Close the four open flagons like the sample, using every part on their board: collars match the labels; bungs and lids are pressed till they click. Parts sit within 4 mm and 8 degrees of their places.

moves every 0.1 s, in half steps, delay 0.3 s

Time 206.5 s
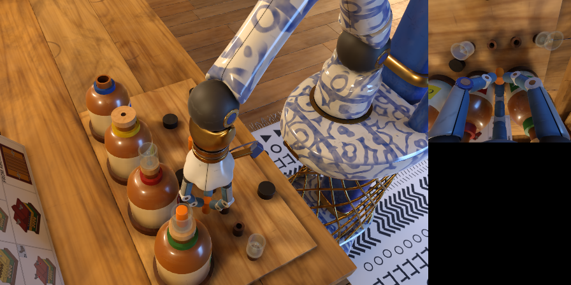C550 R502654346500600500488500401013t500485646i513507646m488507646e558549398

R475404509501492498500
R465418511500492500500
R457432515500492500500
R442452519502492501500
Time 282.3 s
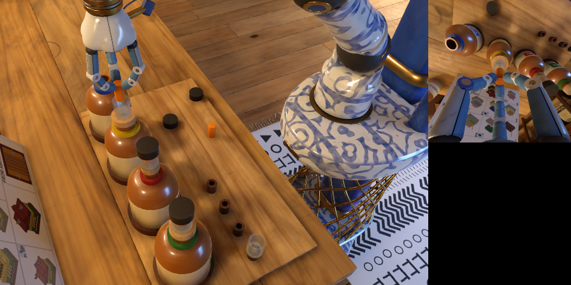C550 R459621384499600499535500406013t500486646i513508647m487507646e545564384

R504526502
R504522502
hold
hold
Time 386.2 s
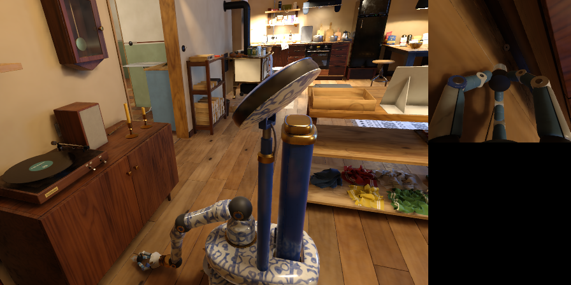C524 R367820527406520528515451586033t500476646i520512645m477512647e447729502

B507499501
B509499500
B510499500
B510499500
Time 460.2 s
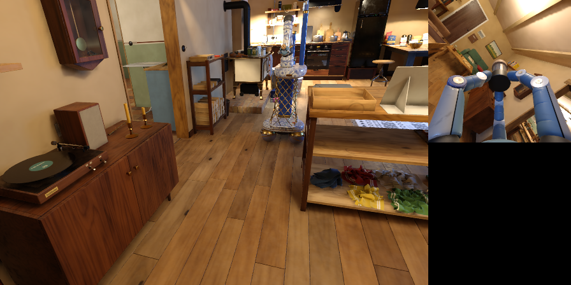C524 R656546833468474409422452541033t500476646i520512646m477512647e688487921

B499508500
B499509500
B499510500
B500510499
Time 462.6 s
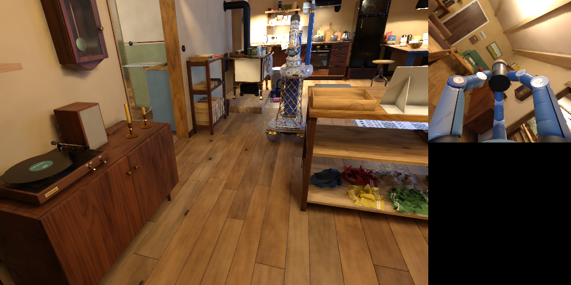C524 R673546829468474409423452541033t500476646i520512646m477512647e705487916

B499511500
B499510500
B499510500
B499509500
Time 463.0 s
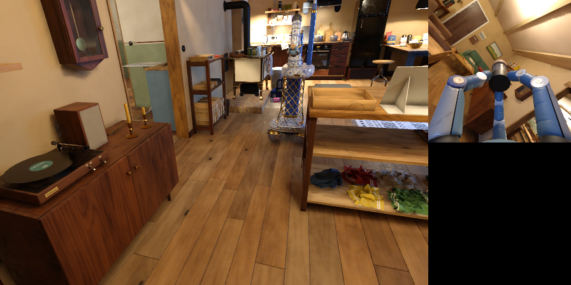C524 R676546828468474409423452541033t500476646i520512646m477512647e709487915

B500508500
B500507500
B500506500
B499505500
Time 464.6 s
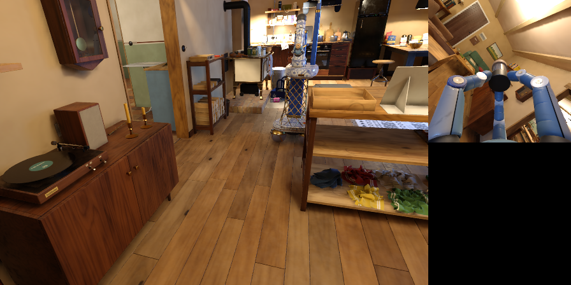C524 R686546825468474409423452541033t500476646i520512646m477512647e719487913

B499510500
B499511500
Rt499515494i482489490m521488490 B499510500
B500509500
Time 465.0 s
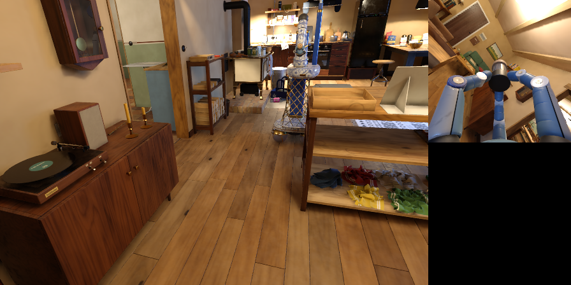C524 R690546824467474409423452541033t500476646i520512646m477512647e723487912

B500508500
B500507500
B499505500
B499503500
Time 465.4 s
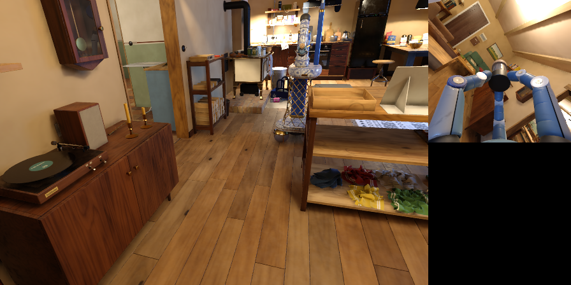C524 R694546823467474409423452541033t500476646i520512645m477512647e726487910

hold
B500501500
hold
B500502500
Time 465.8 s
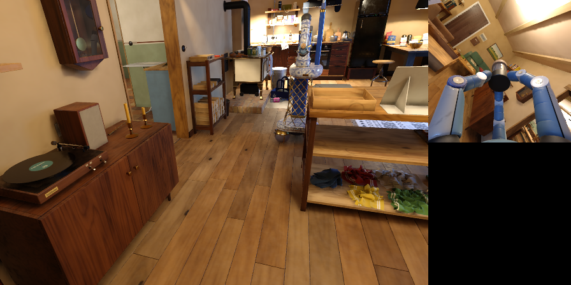C524 R696546822467474409423452541033t500476646i520512645m477512647e728487910

hold
B500503500
B500503500
B500504500
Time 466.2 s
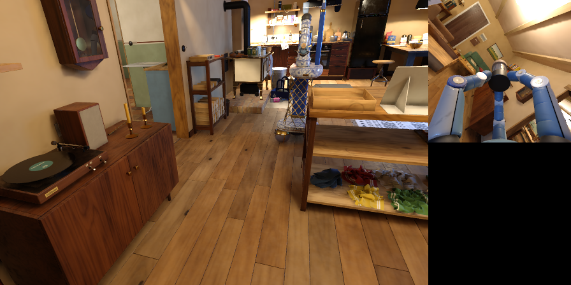C524 R696546822467474409423452541033t500476646i520512645m477512647e729487910

B500505500
B500506500
B499506500
B499507500
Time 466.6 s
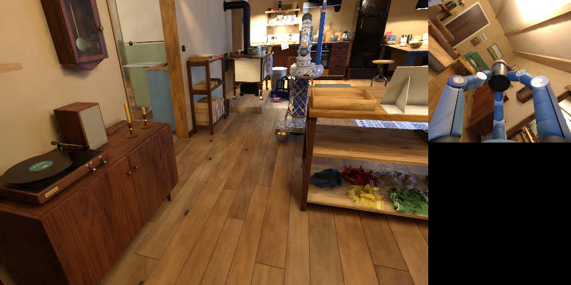C524 R697546822467474409423452541033t500476646i520512645m477512647e730487909

B499508499
Rt499515493m522490489 B500508499
B500509500
B499510500
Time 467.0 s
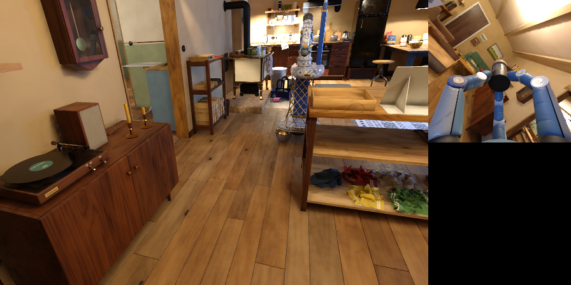C524 R701546821467474409423452541033t500476646i520512645m477512647e733487909

B499510500
B499510500
B499511500
B499512500
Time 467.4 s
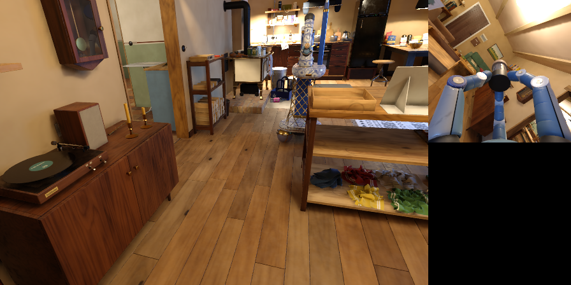C524 R704546820467474409423452542033t500476646i520512646m477512646e737487908

B499513500
B499513500
B499513500
B500514500
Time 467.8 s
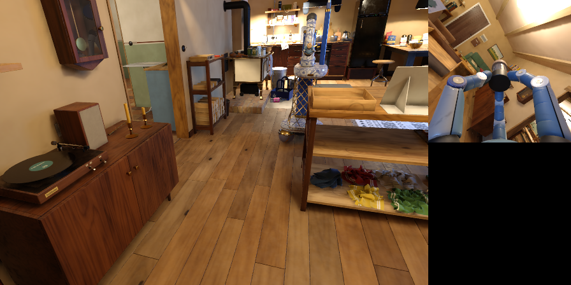C524 R708546819467474409423452542033t500476646i520512646m477512646e742487906

Rt499515494m521488490 B499515499
B499515499
B499515500
B499515500
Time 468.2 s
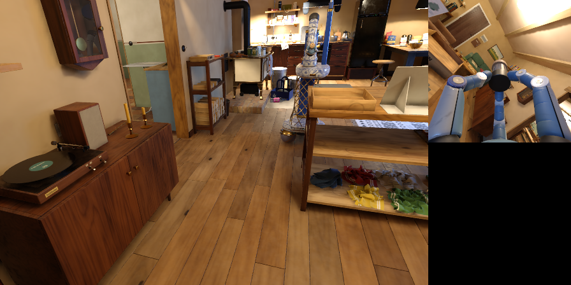C524 R714546817467474409423452542033t500476646i520512646m477512646e747487905

B499516500
B499516500
B499517500
B499517499
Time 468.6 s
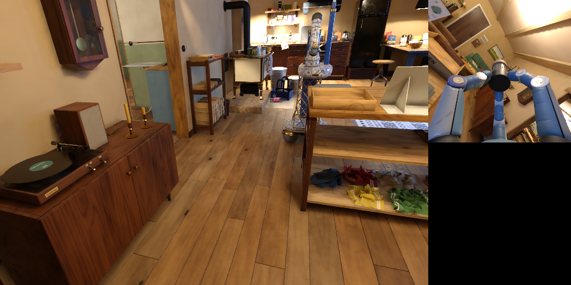C524 R721546815467474409423452542033t500476646i520512646m477512646e753487903

B499517499
B499517500
B498518500
B498518500
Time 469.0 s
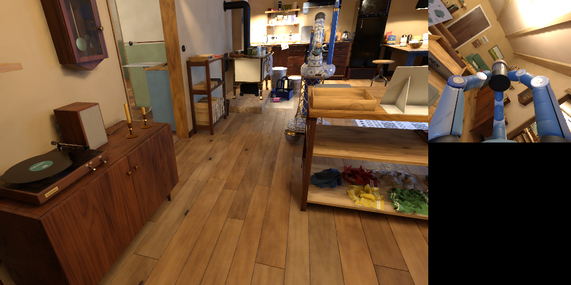C524 R727546814467474409423452542033t500476646i520512646m477512646e760487901

B499518500
B499518500
B499518499
B499518499
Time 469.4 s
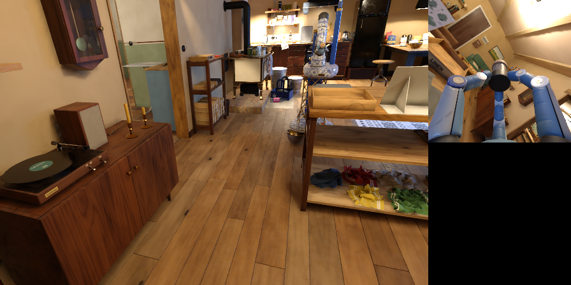C524 R734546812467474409423452542033t500476646i520512646m477512646e768487899

B499519500
B499519500
B499518500
B498518500
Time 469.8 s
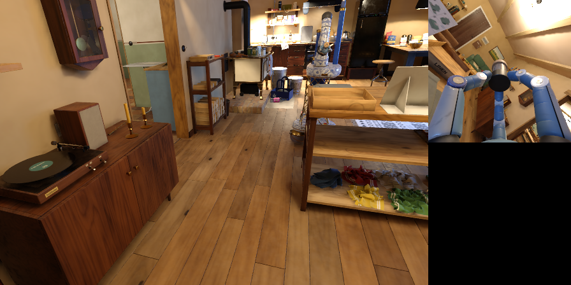C524 R741546810467474409423452542033t500476646i520512646m477512646e775487897

B498518500
B499518500
B499518499
B499518499
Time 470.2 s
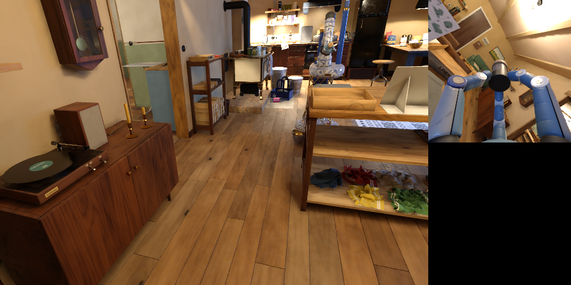C524 R748546808467474409423452542033t500476646i520512646m477512646e782487895

B499518500
B499518500
B499517500
B499517500
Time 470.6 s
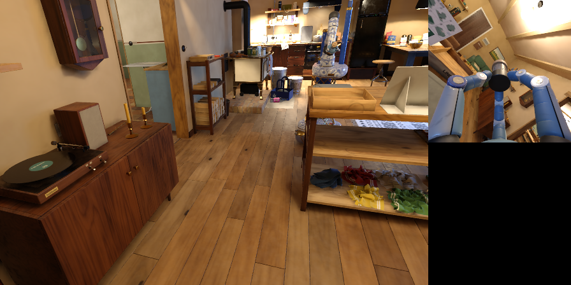C524 R756546806467474409423452542033t500476646i520512646m477512646e790487893

B498517500
B498517499
B499516500
B499515500
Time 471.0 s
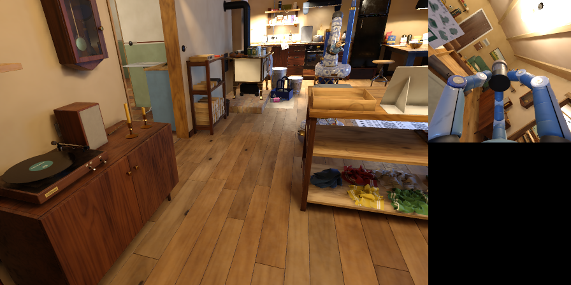C524 R763546804467474409423452542033t500476646i520512646m477512646e797487891

B499515500
B499515499
B499515500
B499514500
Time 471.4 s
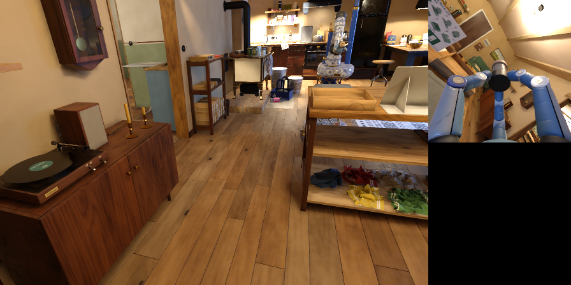C524 R769546802467474409423452542033t500476646i520512646m477512646e803487889

B499513500
B499513500
B499513500
B499512499
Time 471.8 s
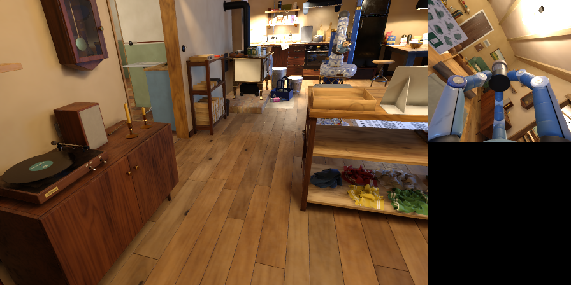C524 R775546800467474409423452542033t500476646i520512646m477512646e809487888

B500511499
B500511500
B499510500
B499510500
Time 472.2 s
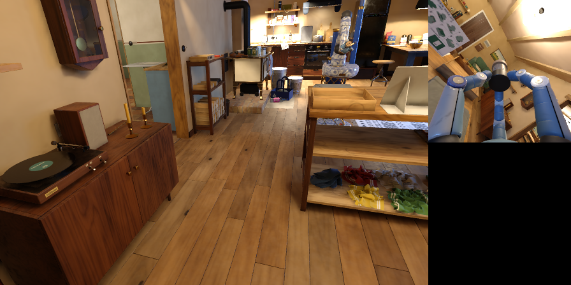C524 R780546799466474409423452542033t500476646i520512646m477512646e814487886

B499509500
B500508500
B500508500
B499507500
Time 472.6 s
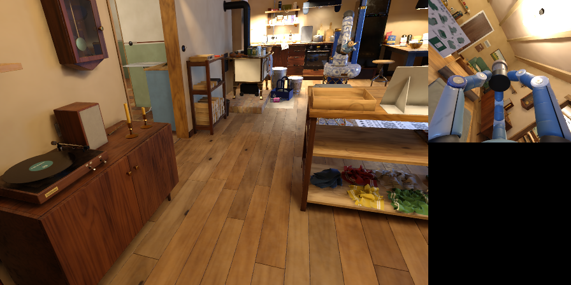C524 R784546798466474409423452542033t500476646i520512646m477512646e818487885

B499507500
B500506500
B500505500
B500504500
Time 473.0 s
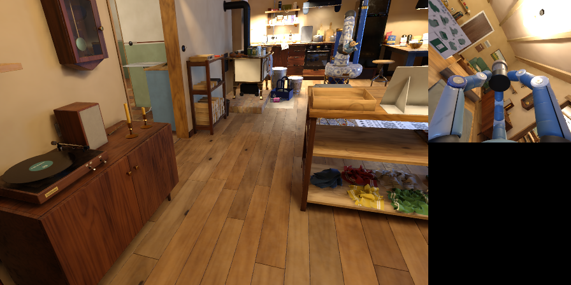C524 R787546797466474409423452542033t500476646i520512646m477512646e821487884

B499504500
B499503500
B500502500
hold
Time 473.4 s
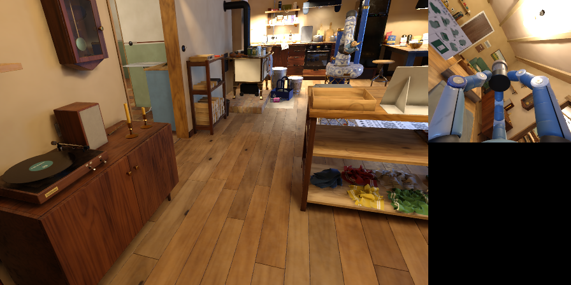C524 R789546796466474409423452542033t500476646i520512646m477512646e823487884

hold
B500501500
B500502500
B500503500
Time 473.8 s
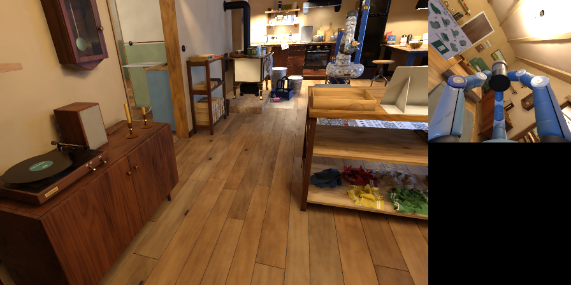C524 R790546796466474409423452542033t500476646i520512646m477512646e823487883

B501505500
B501506500
Rt499516493i481490490m520488490 B501507500
B501508500
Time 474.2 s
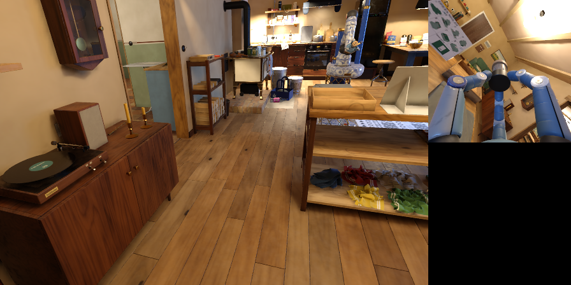C524 R791546796466474409423452542033t500476646i520512646m477512646e824487883

B501510500
B501510500
B501510500
B501510500
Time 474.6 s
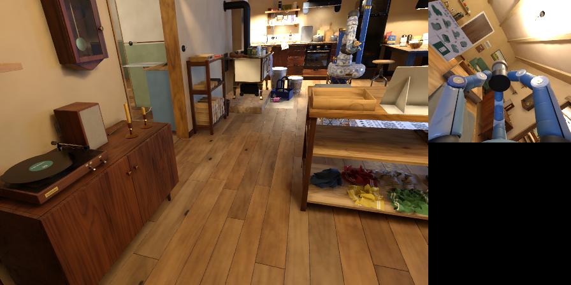C524 R793546794466474409423452542033t500476646i520513645m477511646e827487881

B501511500
B502510500
B502509500
B501508500
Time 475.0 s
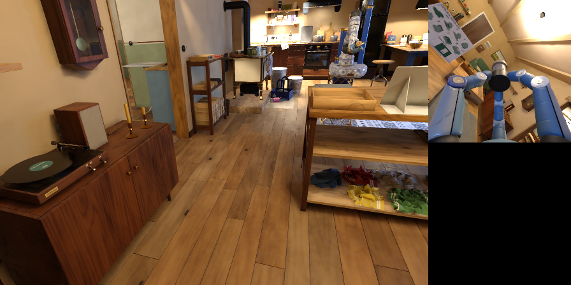C524 R798546792466474409423452542033t500476646i520513645m477511646e831487879

B500507500
B500506500
Rt499515493i482488490m521490490 B501505500
hold
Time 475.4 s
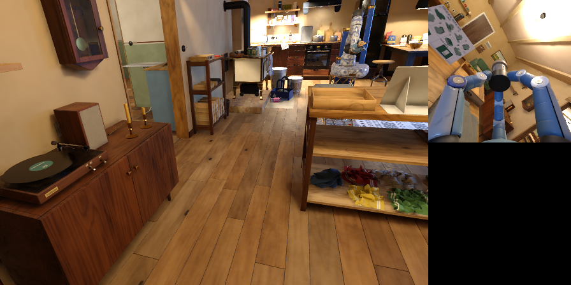C524 R801546790466474409423452542033t500476646i520513645m477511646e834487878

hold
B500501500
B500503500
B500504500
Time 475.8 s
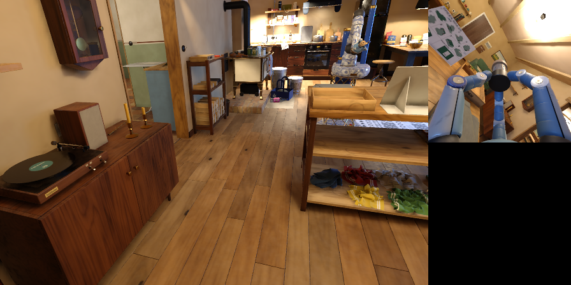C524 R802546789466474409423452542033t500476646i520512645m477512646e836487877

B501505500
B501506500
B501508500
B501509500
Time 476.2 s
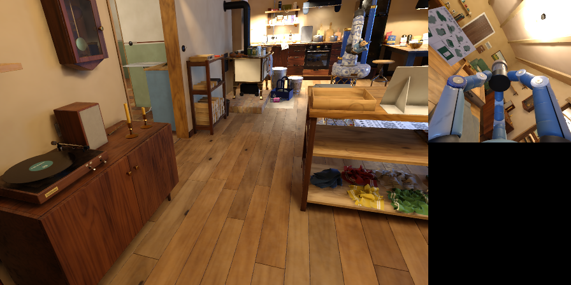C524 R803546789466474409423452542033t500476646i520512645m477512646e837487876

B501510500
B501510500
B501510500
B502510500
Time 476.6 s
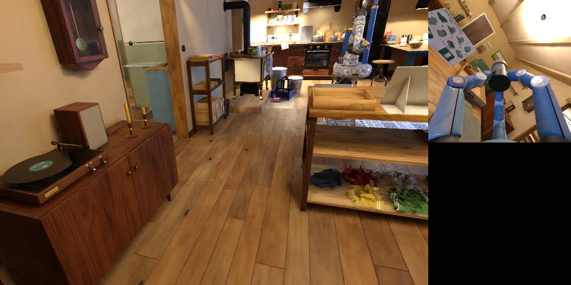C524 R806546788466474409423452542033t500476646i520512645m477512646e840487875

B502510500
B501510500
B501510500
B501509500
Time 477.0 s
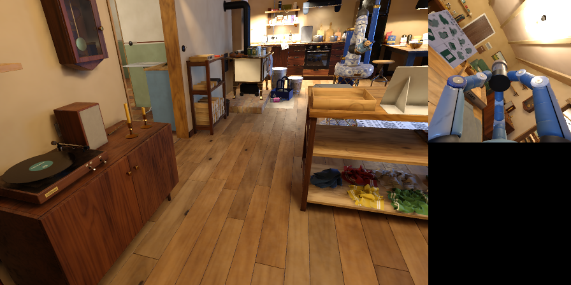C524 R811546785466474409423452542033t500476646i520512645m477512646e844487873

B501507500
B501505500
B500504500
B500503500
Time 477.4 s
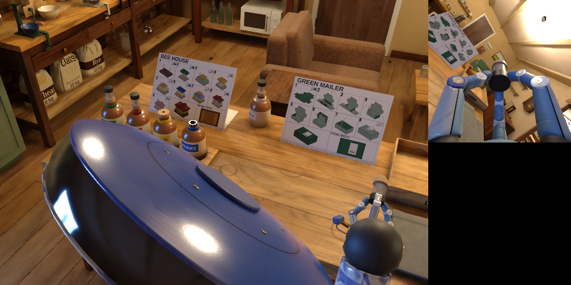C537 R607697445543474586572452449033t500476646i520512645m477512646e564638362

hold
B500501500
B500502500
B501504500
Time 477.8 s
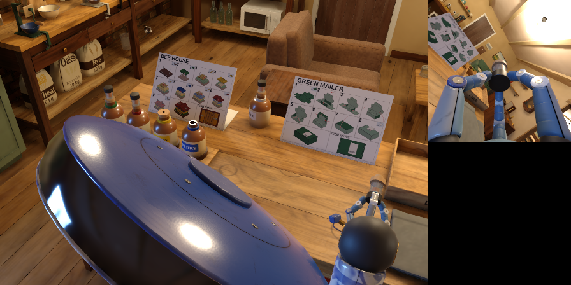C537 R605697445543474586572452449033t500476646i520512645m477512646e563638362

B501505501
B501506500
B501508500
B501509500
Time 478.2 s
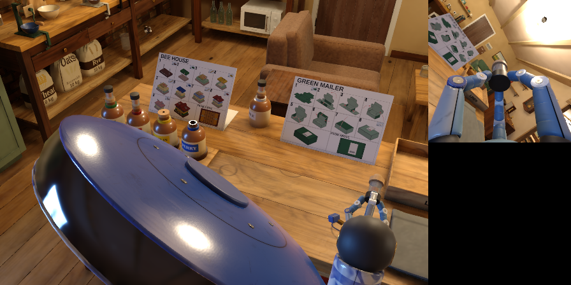C537 R605697446543474586572452449033t500476646i520512645m477512646e561638363

B501510500
B501510500
B501510500
B501510500
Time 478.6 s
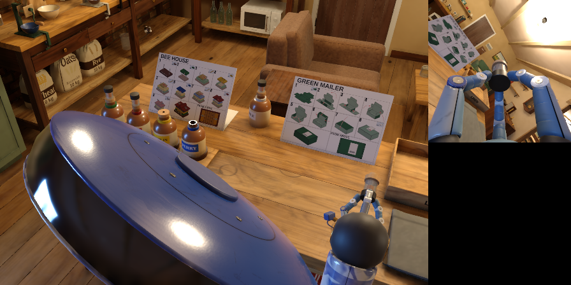C537 R601697448543474586572452450033t500476646i520512645m477512646e558638365

B502510500
Rt499515493i481490489m520488490 B502510500
B501509500
B500508500
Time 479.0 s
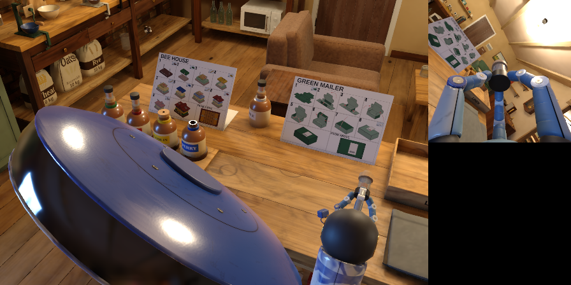C537 R598697450543474586572452449033t500476646i520512645m477512646e555638368

B501507500
B501505500
B501504500
hold
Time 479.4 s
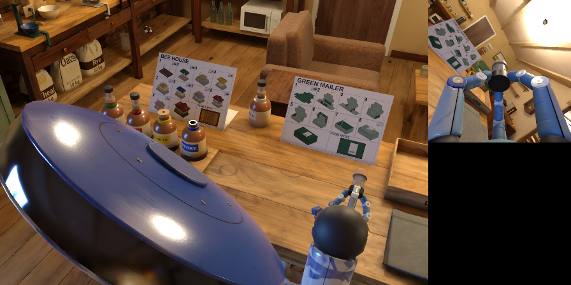C537 R595697452543474586572452449033t500476646i519513645m476511646e552638369

Rt499516493i482489490m521490490
B500501500
B500503500
B500505500
